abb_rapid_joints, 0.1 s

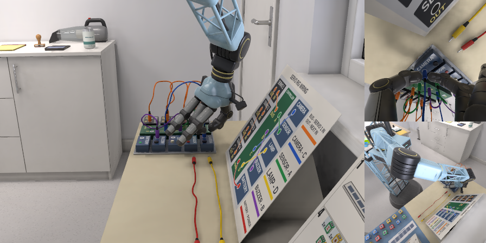R joints 30 84 58 86 119 -54 21, 754 142 51, -14 26 -96, -94 -35 4, 12, tips 0 -19 157, 30 126 155, 0 16 160, -30 119 162. Torso joints 579. Base. Camera 339 -862 463, 30 89 -33, 95 -33 -2
MoveAbsJ [29.7,84.1,58.1,85.8,118.8,-53.5,20.9], vmax, fine, tool0;
g_MoveTo 11.6;
Set_thumb [0.0,-18.8,157.0];
Set_index [30.3,126.5,155.2];
Set_middle [0.0,16.1,160.2];
Set_ring [-30.3,119.1,161.9];
Set_torso [579.2];
Set_base [0.0,0.0,0.0];

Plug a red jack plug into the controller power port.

MoveAbsJ [31.7,81.6,59.5,87.7,120.2,-55.2,20.4], vmax, fine, tool0;
g_MoveTo 13.3;
Set_thumb [0.0,-19.3,157.9];
Set_index [30.3,126.0,155.7];
Set_middle [0.0,16.8,160.2];
Set_ring [-30.3,123.5,158.0];
